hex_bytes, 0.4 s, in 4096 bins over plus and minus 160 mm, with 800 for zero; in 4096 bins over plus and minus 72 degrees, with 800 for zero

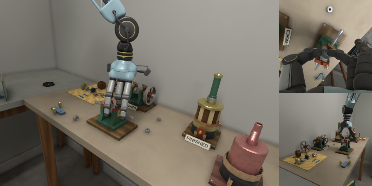R -48 275 592, -1 100 1, -16 0 -99, 11, tips 0 -21 158, 30 95 176, 0 13 161, -30 94 176. Base. Camera 1253, 3 36 93, 100 -9 0

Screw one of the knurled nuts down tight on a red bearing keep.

7F37FE8007FE803C79FFF800800800800800800800800800800800800800800800
